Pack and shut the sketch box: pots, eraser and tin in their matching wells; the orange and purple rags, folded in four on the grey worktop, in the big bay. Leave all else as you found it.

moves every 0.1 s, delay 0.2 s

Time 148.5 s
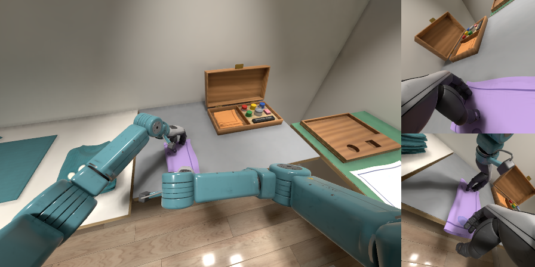C543 R486622310500600495511505599036t515521624i521572625m504572626e555586297 L475622361500600500449500414035t516478624i521428625m504428625e433573276 E486543

R503496499508494500500m501500499 L500480493502499500500t500501500m500500501
R507496500510491500500 L499478484504496499500m500501500
R511498501511486501500m500501500 L500486470507494497500t499501500e468522478
R514501502511481502500 L500496458509492496500
R517502502512478503500e545486505 L501501448511490496500
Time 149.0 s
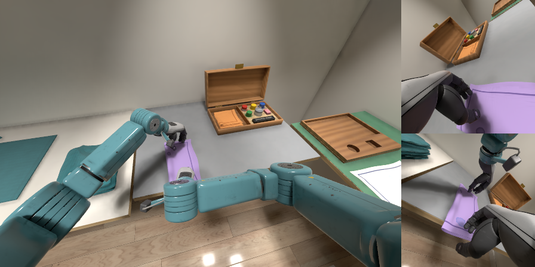C543 R488621310499600509500491600035t515521624i521572625m505572625e561585299 L475614357501600504452504413036t516479624i522428625m504427626e424577271 E486543

R520503502513475503500e551482503 L502501441513488495500
R519504502514476504500 L502501436515487495500
R515506502515480505500 L501502435515486495500
R511507502518486508500 L501502439514487495500
R507510502522491512500 L501504445513488495500
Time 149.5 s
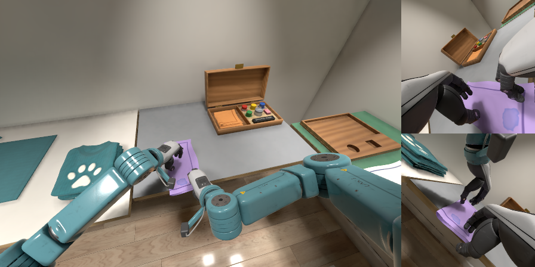C543 R497622312485594530462467586036t515521624i521572625m504572625e585577298 L476614328506596529472529409036t515479624i522428625m504427625e412597243 E486543

R505511502523493514500e515511482 L500509460514491495500
R503510501522494513500e508510486 L500515477517494496500
R502507501517495510500 L499521492520497497500e502506457
R501505501511497507500 L499526499522499498500e507505463
R500503501507498504500 L500526502520500498500e513505470
